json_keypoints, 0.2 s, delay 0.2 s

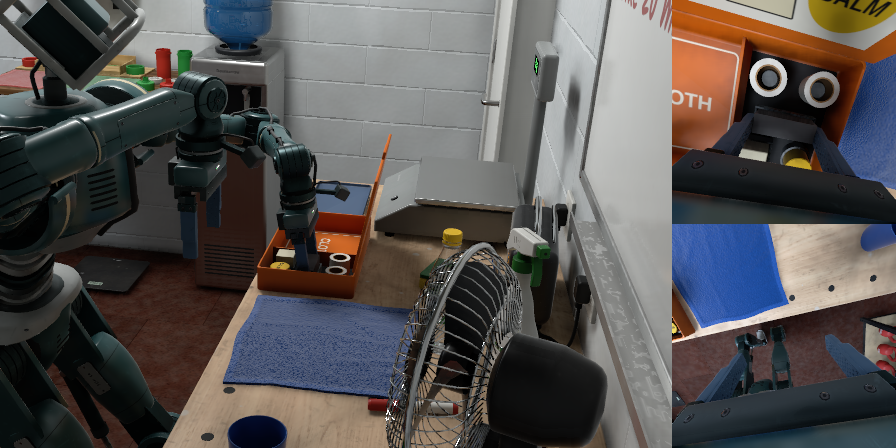R 351 -224 1122, 0 0 -100, 0 -100 0, 110. L 454 148 919, 18 0 -98, 0 -100 0, 79. Base. Camera 685 -1337 1612, -11 92 -38, 99 14 4
{"right": {"points": [351.0, -224.3, 1242.3, 351.1, -159.3, 1122.4, 351.1, -289.3, 1122.3]}, "left": {"points": [432.5, 148.0, 1037.0, 453.6, 98.1, 918.9, 453.8, 197.4, 918.7]}, "base": [0.0, 0.0, 0.000]}

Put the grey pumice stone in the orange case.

{"right": {"points": [376.2, -223.1, 1207.5, 391.0, -183.1, 1088.6, 391.6, -261.9, 1088.3]}, "left": {"points": [432.3, 148.1, 1052.9, 453.5, 90.7, 934.9, 453.6, 204.9, 934.7]}, "base": [0.0, 0.1, 0.000]}
